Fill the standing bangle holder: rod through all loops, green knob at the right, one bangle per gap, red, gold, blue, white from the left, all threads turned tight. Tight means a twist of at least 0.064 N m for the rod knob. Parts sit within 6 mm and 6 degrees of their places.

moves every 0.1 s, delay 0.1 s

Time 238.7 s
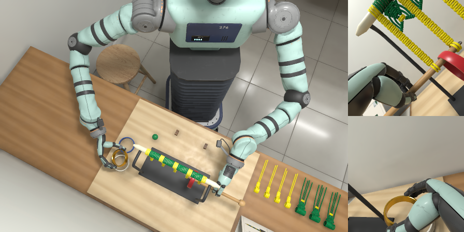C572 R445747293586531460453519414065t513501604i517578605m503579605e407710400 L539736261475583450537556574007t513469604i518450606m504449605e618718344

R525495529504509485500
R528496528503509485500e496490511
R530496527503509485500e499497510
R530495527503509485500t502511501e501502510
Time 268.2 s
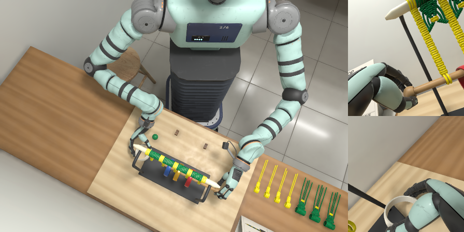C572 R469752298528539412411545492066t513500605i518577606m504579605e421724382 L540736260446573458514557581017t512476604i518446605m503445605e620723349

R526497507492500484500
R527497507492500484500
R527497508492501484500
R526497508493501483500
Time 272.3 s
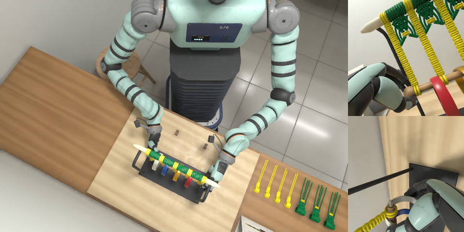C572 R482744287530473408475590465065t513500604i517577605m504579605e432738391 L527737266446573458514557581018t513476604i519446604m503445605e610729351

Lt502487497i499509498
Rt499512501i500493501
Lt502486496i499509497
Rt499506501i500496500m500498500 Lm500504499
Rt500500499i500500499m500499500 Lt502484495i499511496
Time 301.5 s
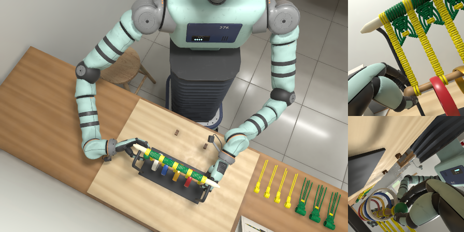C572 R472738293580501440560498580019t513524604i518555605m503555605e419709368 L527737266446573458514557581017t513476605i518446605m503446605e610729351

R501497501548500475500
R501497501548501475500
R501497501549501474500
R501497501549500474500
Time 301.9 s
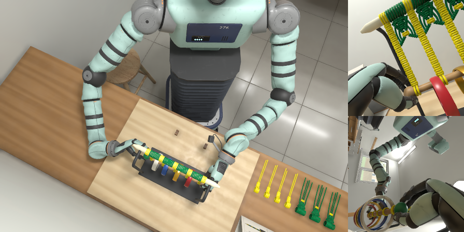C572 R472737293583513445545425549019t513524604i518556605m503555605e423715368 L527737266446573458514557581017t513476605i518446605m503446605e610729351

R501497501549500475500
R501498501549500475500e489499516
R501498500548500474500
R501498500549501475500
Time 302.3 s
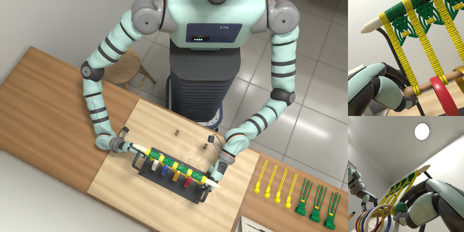C572 R472737293589517458509402480019t513524604i518556605m503555605e420717374 L527737266446573458514557581017t513476605i518446605m503446605e610729351

R501498501549500475500
R501498501549500475500
R501499500549500475500
R501499500550500475500e486471502
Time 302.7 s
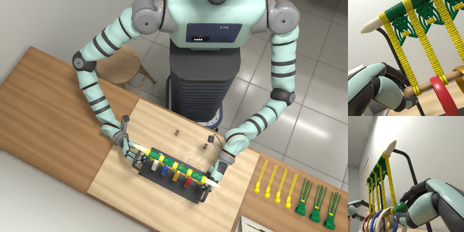C572 R472737292595509469478446419019t513524604i518556605m503555605e413711381 L527737266446573458514557581017t513476605i518446605m503446605e610729351

R501499500550500475500
R501499501549500476500
R502499501549500476500
R502499501548500476500i499491497
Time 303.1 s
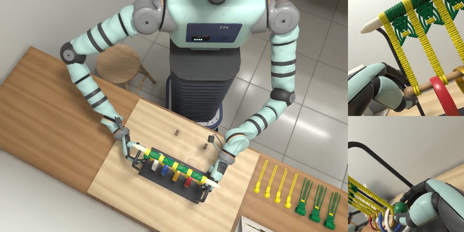C572 R472737292595495471473526407019t513524604i518556605m503555605e408698381 L527737266446573458514557581017t513476605i518446605m503446605e610729351

R501498501539500481500
R500498500527500487500
R501498500515500493500
Lt502481493i499510497
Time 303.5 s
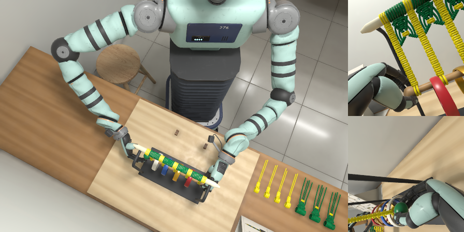C572 R472737292593487465485572432019t513524604i518555605m503555605e407682375 L527737266446573458514557581017t513476605i518446605m503446605e610729351

hold
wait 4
R502497501
hold
hold
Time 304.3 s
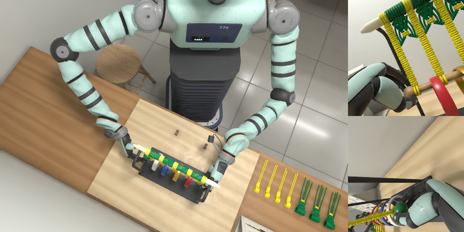C572 R472737292593487465487576436019t513524604i518555605m503555605e408681374 L527737266446573458514557581017t513475604i518446605m503445605e610729351

hold
Rt500506499i499495499m500498500
Rt501500500i500499500m500499500
Rt500499500i500501500m500501500
Rt500499500i500502500m500502500
Rt500498500i500502500m500503500
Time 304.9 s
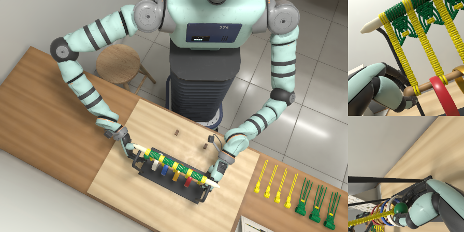C572 R472737292593487465487576436021t513522605i518556605m503555605e408681374 L527737266446573458514557581017t513475604i518446605m503445605e610729351

Rt500498500i500503500m500503500
Rt500495500i500505500m500506500
Rm501506500
Ri500502500m501504500
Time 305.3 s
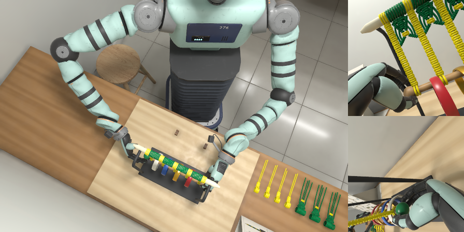C572 R472737292593487465487576436030t513519605i518561605m503561605e408681374 L527737266446573458514557581017t513475604i518446605m503445605e610729351

Rm500501500
R500498502494500503500m500499500
R501498502484500508500
R501498502472499514500
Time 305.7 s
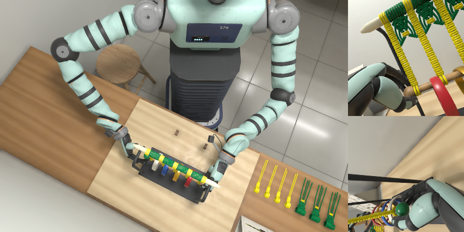C572 R472737292593487466485573433033t513517605i518562605m503563605e407682375 L527737266446573458514557581017t513475604i518446605m503445605e610729351

R501497501460500520500
R500497501452501524500e504542513
R500498502450501525500
R501498502450500525500
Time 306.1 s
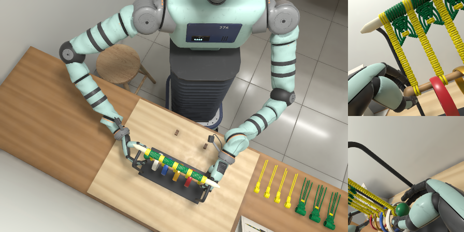C572 R472737292596499471471510405033t513516605i518562605m504562605e407697381 L527737266446573458514557581017t513475604i518446605m503445605e610729351

R502497502449500525500
R502497502449500525500
R502499503450500524500
R502499503450500525500
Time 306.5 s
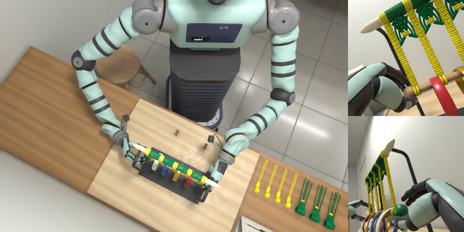C572 R472736292593512467483432428033t513516605i518562605m504562605e412711381 L527737266446573458514557581017t513475604i518446605m503445605e610730351

R502499503451500525500
R502499503451500525500
R502499502451499525500
R502499502451499526500
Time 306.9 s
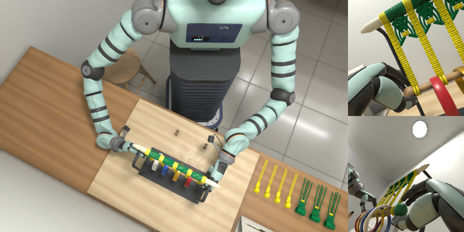C572 R472737293587517454517402495033t513516605i518562605m504562605e420718376 L527737266446573458514557581017t513475604i518446605m503445605e610730351

R502499502451500526500e508492479
R502499502451500526500
R502499501451499526500
R501499501451499526500
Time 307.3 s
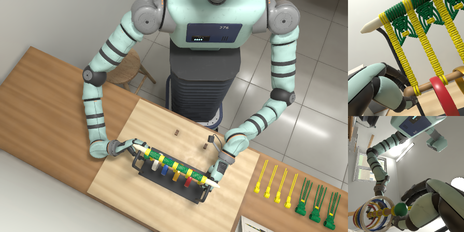C572 R473737293582512444547430553033t513516605i518562605m504562605e423716368 L527737266446573458514557581017t513476604i518446605m503445605e610729351

R501499501451500526500
R500499501450500526500
R500499501451500526500
R500499500451500526500
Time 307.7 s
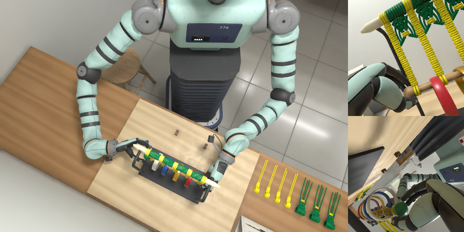C572 R473738292580496440560516579033t513516605i518562605m504562605e419710369 L527737266446573458514557581017t513475604i518446605m503445605e610729351

R500498500451500525500
R500498501451500525500
R500498500451500525500
R500498500452501525500
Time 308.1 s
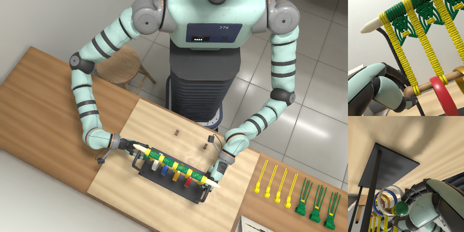C572 R472737292584485448539584538033t513516605i518562605m504562605e413707377 L527737266446573458514557581017t513475604i518446605m503445605e610729351

R500498500452501525500
R500498501451501525500
R500497501451501525500 Lt503482494
R500497501451500524500
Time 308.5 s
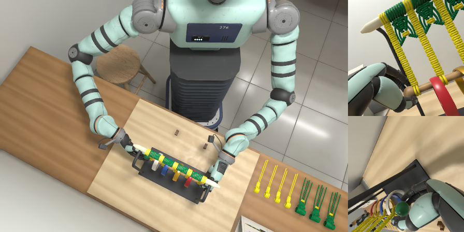C572 R472737292590483460502594466033t513516605i518562605m504562605e410709387 L527737266446573458514557581017t513475604i518446605m503445605e610729351

R501498501451500524500
R500498501456501521500
R500499501467501516500
R501500501479501510500
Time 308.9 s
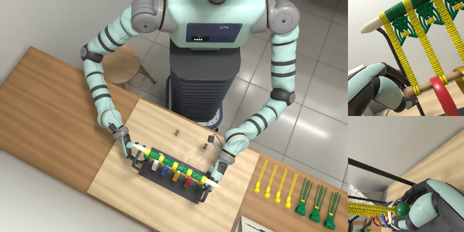C572 R472736292595491470479552418033t513516605i518562605m504562605e415723396 L527737266446573458514557581017t513475604i518446605m503445605e610729351

R501500501491501504500
hold
hold
hold
hold
